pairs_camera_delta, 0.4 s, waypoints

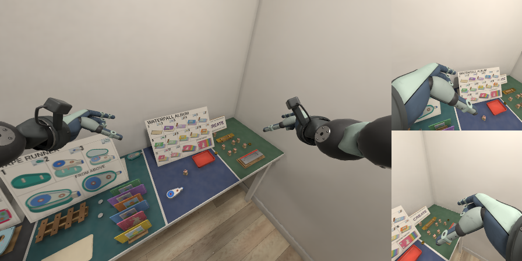R 258 -25 419, -37 8 92, 82 -45 37, 61, tips 13 -11 103, 13 89 104, 5 37 63, -9 34 56. L -227 -12 365, 60 20 77, 56 58 -59, 61, tips 13 11 103, 13 -89 104, 5 -37 63, -9 -34 55. Base. Camera 707, 0 -78 -63

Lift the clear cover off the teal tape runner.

R: position x=-1 y=+0 z=-1 rotation rx=+0.1 ry=+0.0 rz=+0.0 grip=+1 thumb thumb_x=+0 thumb_y=+0 thumb_z=+0 index index_x=+1 index_y=+0 index_z=+0 middle middle_x=+0 middle_y=+0 middle_z=+0 ring ring_x=+0 ring_y=+0 ring_z=+0 | L: position x=-1 y=+0 z=-1 rotation rx=+0.2 ry=+0.0 rz=+0.0 grip=+1 thumb thumb_x=+0 thumb_y=+0 thumb_z=+0 index index_x=+1 index_y=+0 index_z=+0 middle middle_x=+0 middle_y=+0 middle_z=+0 ring ring_x=+0 ring_y=+1 ring_z=+0 | base forward=+25 left=+14 turn_left=-2.8
